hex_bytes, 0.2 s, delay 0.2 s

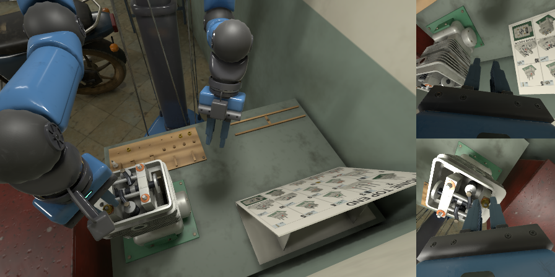R -195 410 110, 0 100 0, -53 -1 -85, 20. L 22 438 282, -11 91 -41, 97 0 -25, 23. Base. Camera 714, 0 84 54, 100 -1 0

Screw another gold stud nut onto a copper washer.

8008027E48078012E8C9E800800800800800800C0D800800800
